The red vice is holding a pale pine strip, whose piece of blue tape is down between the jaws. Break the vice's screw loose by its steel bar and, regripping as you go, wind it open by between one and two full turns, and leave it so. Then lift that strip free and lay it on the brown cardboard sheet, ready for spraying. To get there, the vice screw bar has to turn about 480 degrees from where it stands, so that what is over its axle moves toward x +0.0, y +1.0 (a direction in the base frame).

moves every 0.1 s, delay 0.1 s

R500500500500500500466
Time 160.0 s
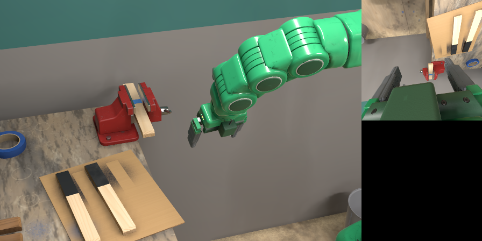C535 R523702521487590543407503464094e597622499

R502504505498508499500
R504510513494520498500
R506518521490533497500
R507525527488544496500
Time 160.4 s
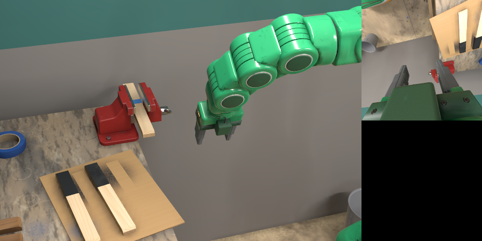C535 R525706526500593536400504492060e589623505

R506528531487551496500
R506529533487553496500
R505530533488554495500
R503528532489554494500
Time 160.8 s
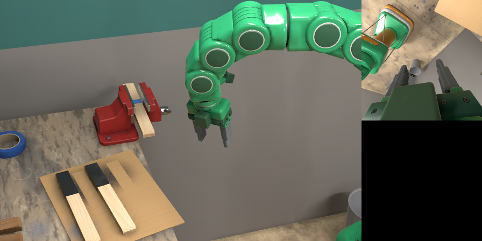C535 R527719540525597506425515565060e574630528

R502529533489553492500
R502529533489553491500
R501527534489553490500
R499525534489553487500
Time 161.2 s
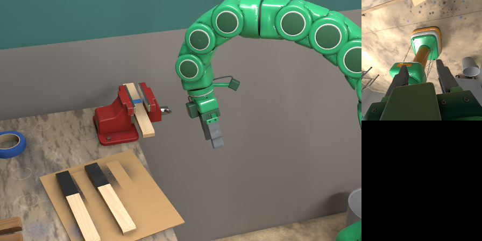C535 R528730553528592472488532594060e569639552

R498523534488552485500
R497523534487551483500
R496522534485549481500
R496520535484548480500
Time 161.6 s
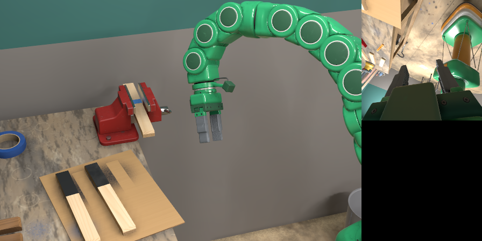C535 R527740568512577438565541564060e572654582

R495520537482547477500
R494518538479546475500
R493517540476543475500
R492517542474541474500
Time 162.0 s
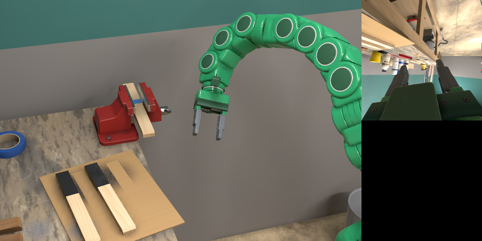C535 R524750587480552417598512484060e585679611

R492516543471538473500e523545536
R492516544468536473500
R491515547466534473500
R490517549464531473500
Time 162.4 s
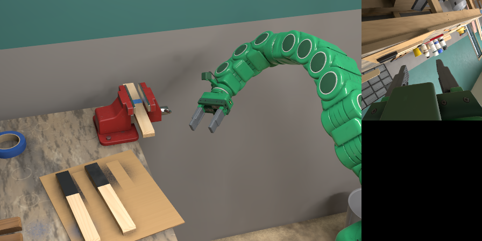C535 R521756605453529417574463445060e592694622

R488517551462529474500
R487519553459528474500
R485519553457525475500
R483520555455524476500
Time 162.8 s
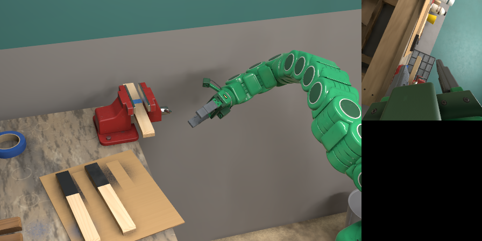C535 R516764628427508432526411462060e599715632

R481521555455523477500
R480520554456523479500
R480519548461521482500
R483515537469517486500
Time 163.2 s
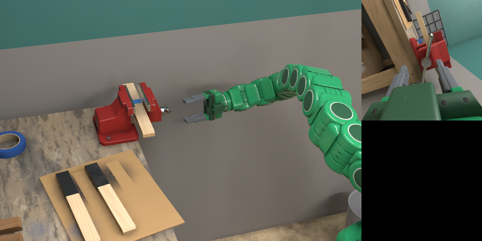C535 R509773653409498459491404526060e599729638

R488508523480511491500
R494502508492505496500
R496499500
hold
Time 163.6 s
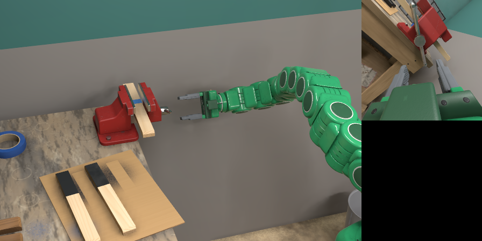C535 R505777662404500472486415551060e598732639

hold
hold
hold
R499499498
hold
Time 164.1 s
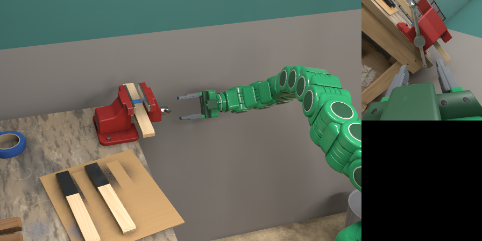C535 R505777661404500472486415550060e598731639

hold
R498500500500500500476
R488500499
R477500498501500500500
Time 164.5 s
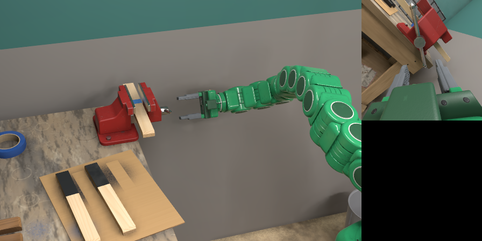C535 R503777661404500472486415550043e596732638

R469499497
R468499495
R472500493
R480501494
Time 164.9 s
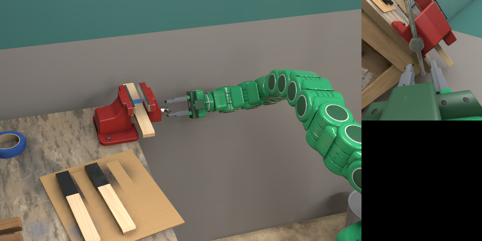C535 R492776660404500471485414549036e587733636

R489501497
hold
hold
hold
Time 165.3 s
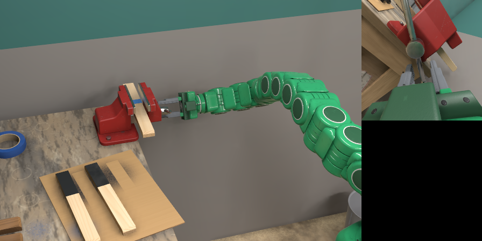C535 R486776658404500472485414549036e583734635

hold
hold
hold
R501501501
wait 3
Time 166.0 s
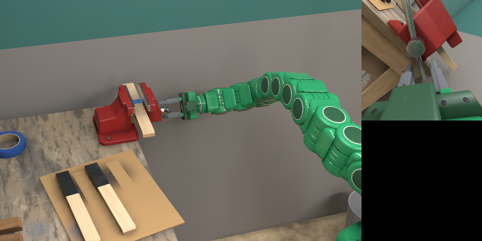C535 R487777658404500472485414549036e583734635

R500499500500500500473
hold
R500500500
hold
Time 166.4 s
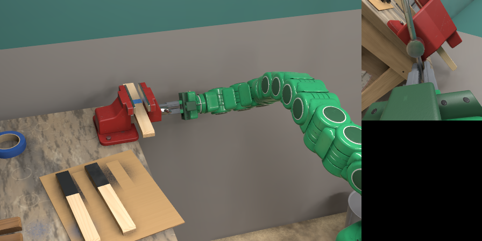C535 R487777658404500472486414549010e583734635

R500499501501500500500
R500498501504500501500
R499496502508500503500
R499493503513500504500
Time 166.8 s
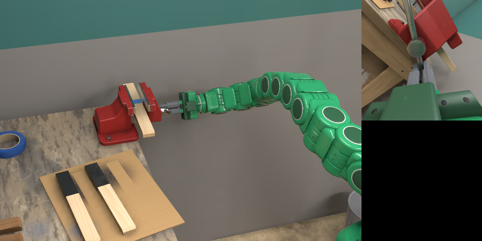C535 R486776659404500472487412545010e583734635

R499490504520500506500
R499486504528500509500
R500482502537501512500
R500478500545501514500
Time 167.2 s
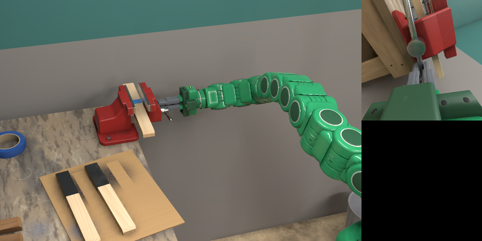C535 R486771660404500472499400503010e582733632

R501478496547500514500
R502480493545500514500
R503482491542500513500e501494484
R503485489540500513500e506487490
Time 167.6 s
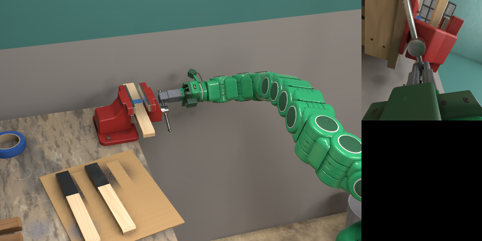C535 R487764658404501472516418445010e582731626

R503487487540500513500e509484494
R504489485539500512497e510485494
R504493485538500511500e511486495
R504495484539499511500e510490494
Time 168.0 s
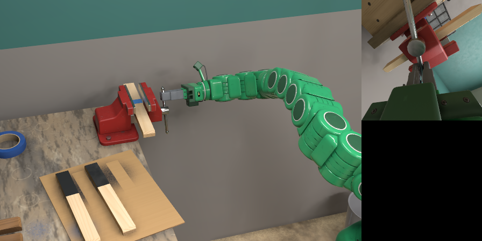C535 R489759651404500472527473407010e587723622

R505498484539499511500e509494493
R504501484538500512500e508497492
R504503485539500512500e510497495
R504506485540500512500e510497499
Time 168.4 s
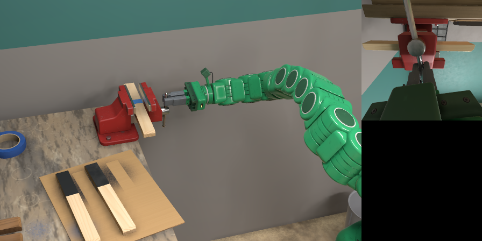C535 R491759644404500472526533409010e592721619

R504509486541500512500e509499501
R504512487542500512500e507501501
R503514490543500512500e504504501
R503516492544500512500e502507501
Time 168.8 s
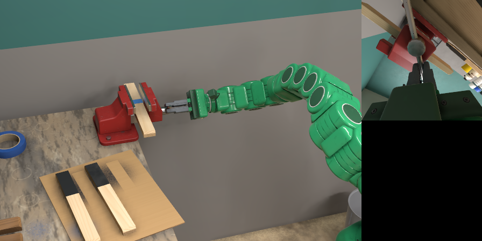C535 R493763639404499472517579441010e595721619

R502517495545500513500e499509501
R501518497544500513500e496511501
R500518500543500512500e495510505
R499517503541500512500e495507511
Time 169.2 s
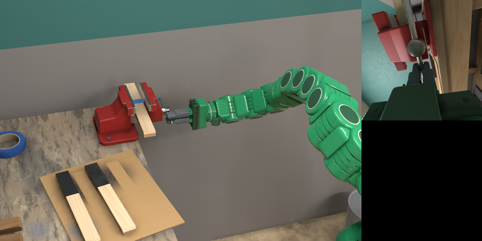C535 R494772636404500472497599511010e595726620

R499513504533500510500e495505511
R499508504523500507500e496503508
R499504502513500503500e498500504
hold
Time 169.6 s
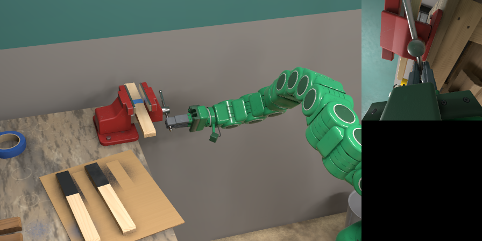C535 R494776638404500471486588545010e593728624

hold
hold
R500500500
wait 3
R500500500500500500524
hold
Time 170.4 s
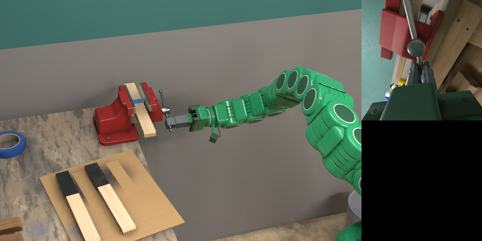C535 R494777638404500471486588546010e593728624

hold
hold
hold
R505499501
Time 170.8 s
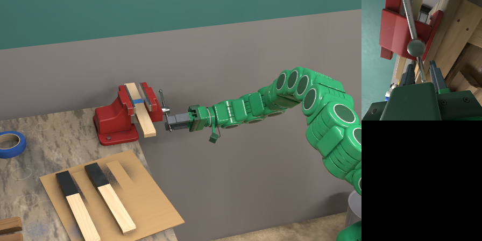C535 R494777638404500471486588546034e593728624

R511499503e511495509
R515498507491500498500e514493515
R517496511478500494500e514494513
R513494514467500490500e510494510
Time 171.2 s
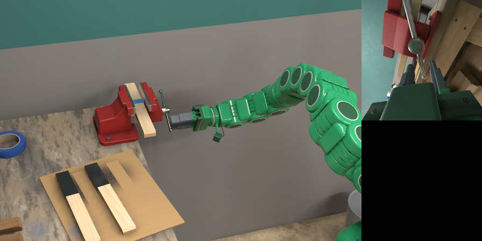C535 R498776639404500472488590541034e597727627

R506493514458499487500
R502493513454500487500
R499493512454500487500
R498493511454500487500
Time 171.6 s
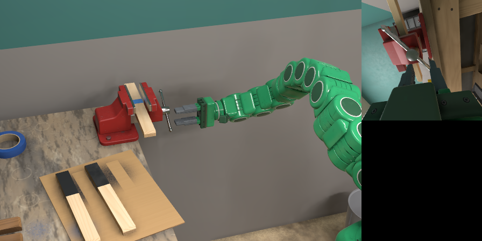C535 R501773646404500472507596474034e599723633

R498493511454500486500
R497493511455500486500
R497494511455500487500
R497494511454500487500
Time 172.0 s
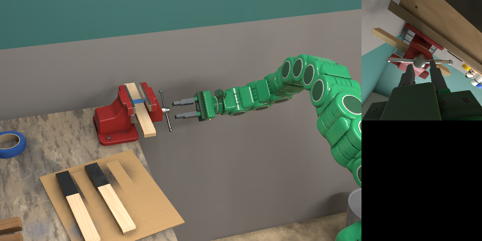C535 R500771650404500472523561424034e598721635

R497493510455500487500
R497493510456500487500
R496494510455500487500
R495494510456500487500
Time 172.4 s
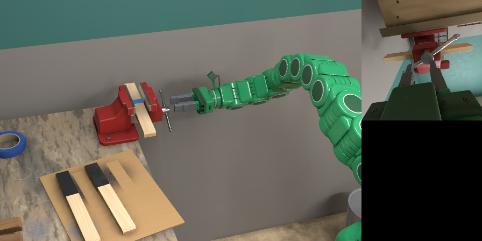C535 R499768655404500471529493404034e596721638

R493493509457500487500
R490493508457501487500
R486493505461501489500
R483494503470500491500
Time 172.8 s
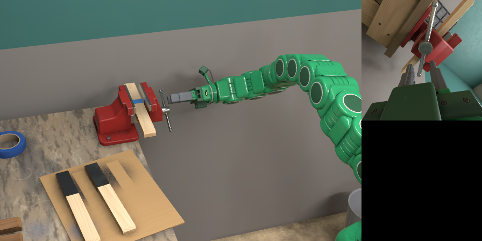C535 R495765659404500472519425437034e592721639

R482497499484500495500
R484499496
R492500497
R498500499
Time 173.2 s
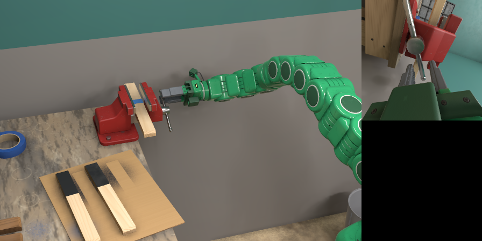C535 R487764659404500471514412454034e587721638

hold
hold
R501500500500500500475
hold
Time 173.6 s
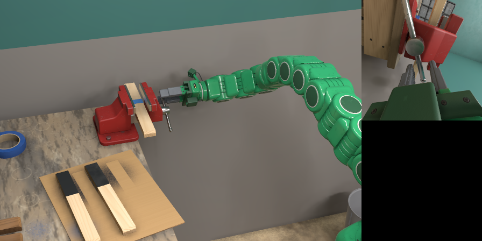C535 R487764659404500472514412454034e587721638

R500500500
hold
R500499499501500501500
R500497498506500502500
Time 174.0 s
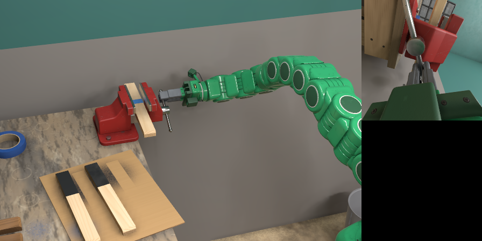C535 R487764659404500472514413453010e587721638

R501494496514500504500
R502490492525500507500
R503489489534500510500e504484496
R504489486540500512500
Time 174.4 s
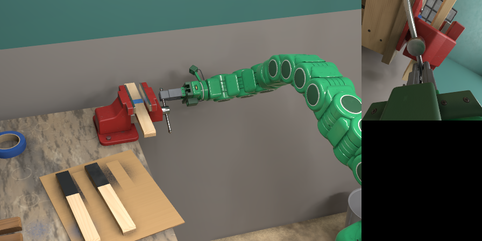C535 R488762657404500472519426435010e588719637

R505491484542500513500
R505494483543499513500
R505497482544499513500
R505500482544500513500
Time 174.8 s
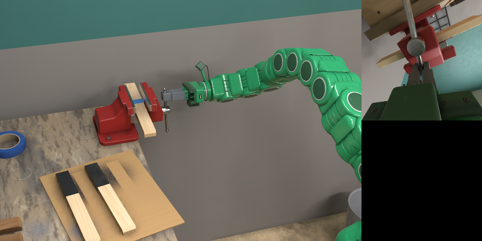C535 R491758649404500472528491404010e591712633

R505504482544500513500
R505507483544500513500e505500496
R504511485545500513500
R504513487544500513500
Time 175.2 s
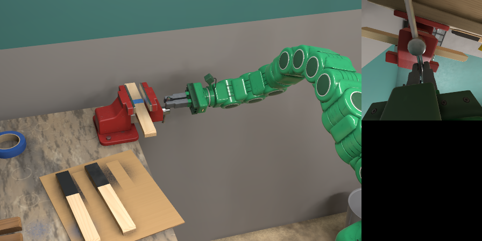C535 R493760642404500472524550417010e594711631

R503516490545500513497
R502518493546500513500
R501520496547500514506
R500521500549500515500e497520498
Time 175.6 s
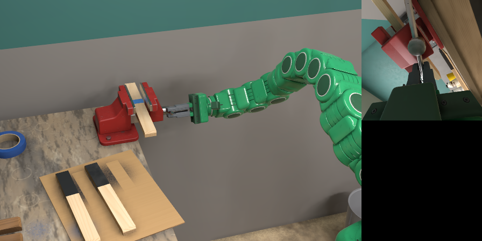C535 R495767637404500471508596475010e596718628

R499522504551501515500e494521498
R497522509553501516500e492524495
R496520513554501516500
R495517517554502515500
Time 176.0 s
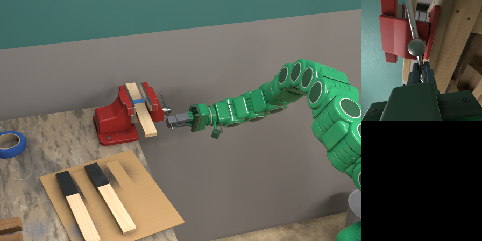C535 R494777638404499470484586548010e593728627

R494514518552502515500e483523491
R494509518547501515500e487516502
R495505516539500512500e490510507
R496502512530500509500e492507503
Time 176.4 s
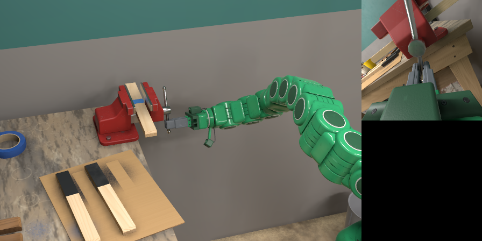C535 R493782646404500471472527592010e587736627

R497501508519501505500e496503501
R498500503509501503500e498501501
hold
hold
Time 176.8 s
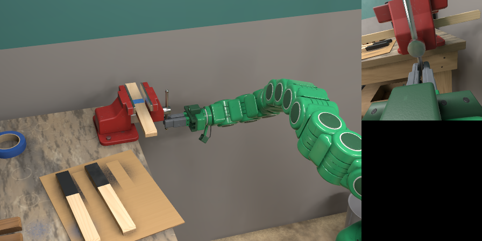C535 R492783649404500472472502596010e586737627

R499500499500500500512
hold
hold
hold
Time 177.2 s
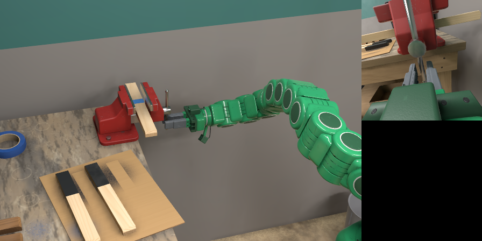C535 R491783648404500472472502596022e586737627

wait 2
R508499502500500500540
R517497504499499499540
R524492502495496495540
R528486498490492490529
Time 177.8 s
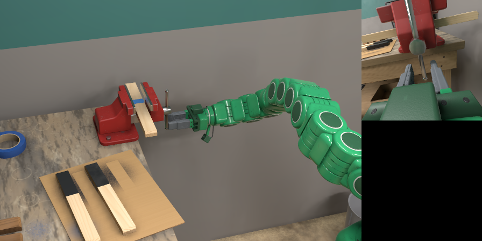C535 R495782649404500472472503596044e589736628

R527478491484489483500
R525472484481487476500
R518467478481488470500
R513468476482490465500
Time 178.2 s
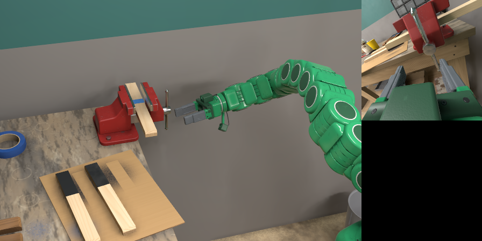C535 R506773645411515456462531587073e598720633

R508468475484492462500
R503471474489497459500
R499471473494502458500
R496474474499508458500
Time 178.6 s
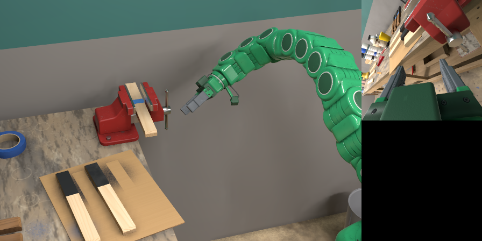C535 R510760634434547442484567573073e592692630

R492475475505513460500
R489475475510517463500
R485478476515521469500
R481479477519525473500
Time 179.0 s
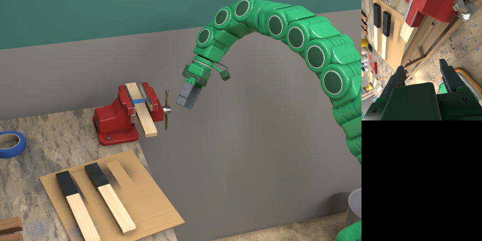C535 R507748622467585459544552573073e572662602

R476483478522527480500
R471486479524527488500
R467492481525527492500e466502425
R463505487525525498500e467519435
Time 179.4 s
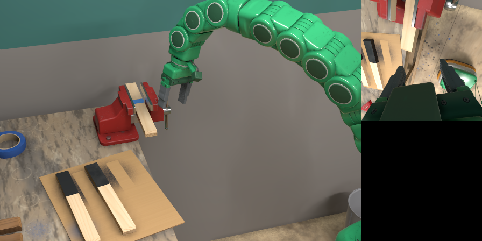C535 R497741614483599496578515561073e560655576

R459518493526525503500
R467528503521518506500
R480536513513511506500
R490536517507506504500
